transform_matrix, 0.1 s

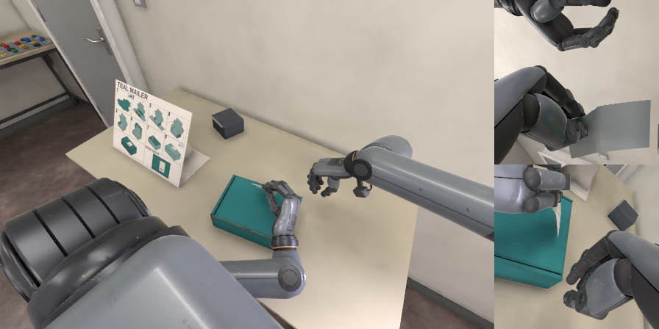R 515 128 972, 0 -8 -100, 0 100 -8, 8, tips 17 34 123, 25 59 125, 6 59 125, -14 60 121. L 407 228 995, 31 93 -18, -76 12 -64, 0, tips 16 -39 123, 24 -52 125, 6 -54 124, -13 -47 121. Base. Head 42 49. Camera 108 52 1498, 49 44 -76, 67 -74 0
right matrix: -1.000 -0.003 0.003 0.515 -0.003 0.997 -0.083 0.128 -0.003 -0.083 -0.997 0.972; gripper: 0.008; thumb: 0.017 0.034 0.123; index: 0.025 0.059 0.125; middle: 0.006 0.059 0.125; ring: -0.014 0.060 0.121
left matrix: 0.579 -0.755 0.307 0.407 -0.335 0.123 0.934 0.228 -0.743 -0.644 -0.182 0.995; gripper: 0.000; thumb: 0.016 -0.039 0.123; index: 0.024 -0.052 0.125; middle: 0.006 -0.054 0.124; ring: -0.013 -0.047 0.121
base: 0.000 0.000 0.000
head: 0.731 0.857

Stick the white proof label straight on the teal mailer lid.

right matrix: -1.000 -0.002 0.003 0.515 -0.002 0.997 -0.083 0.128 -0.003 -0.083 -0.997 0.972; gripper: 0.009; thumb: 0.017 0.033 0.124; index: 0.024 0.059 0.125
left matrix: 0.580 -0.755 0.307 0.408 -0.336 0.122 0.934 0.229 -0.743 -0.644 -0.183 0.986; thumb: 0.017 -0.042 0.122; index: 0.024 -0.049 0.124; middle: 0.006 -0.052 0.123; ring: -0.013 -0.046 0.121
